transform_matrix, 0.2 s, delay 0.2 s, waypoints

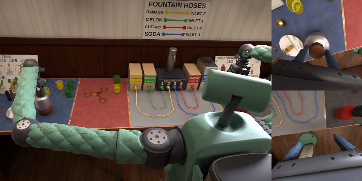R 510 -387 338, 0 0 -100, 0 -100 0, 110. L 723 852 178, 0 0 -100, -59 -80 0, 58. Base. Camera -377 442 1020, 77 -17 -61, -17 -98 5
right matrix: 1.000 0.000 -0.002 0.510 0.000 -1.000 0.000 -0.387 -0.002 0.000 -1.000 0.338; gripper: 0.110
left matrix: 0.804 -0.594 0.000 0.723 -0.594 -0.804 0.000 0.852 0.000 0.000 -1.000 0.178; gripper: 0.058
base: 0.000 0.000 0.000

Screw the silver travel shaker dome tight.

right matrix: 1.000 0.000 -0.001 0.510 0.000 -1.000 0.001 -0.387 -0.001 -0.001 -1.000 0.338
left matrix: 0.966 0.258 0.004 0.723 0.258 -0.966 0.003 0.852 0.004 -0.002 -1.000 0.178
